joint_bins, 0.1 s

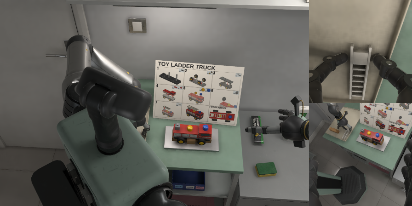R joints 90 49 -68 93 -74 40 159, 549 -108 511, -9 78 -61, 97 -8 -24, 126, tips 0 -75 145, 23 74 147, 0 74 147, -23 74 147. L joints 69 70 -120 104 -42 -18 -97, 339 413 21, 0 0 -100, 81 -58 0, 37, tips 0 28 145, 23 -102 129, 0 -27 146, -23 -102 129. Torso joints 908. Base. Camera -109 -486 1443, 34 54 -77, 83 -56 -3

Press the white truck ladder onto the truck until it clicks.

128 128 128 128 128 128 128 255 128 128 128 128 128 128 128 128 128 128 128 128 128 128 128 128 128 128 128 56 128 127 128 128 128 128 128 129 128 128 128 128 128 128 128 128
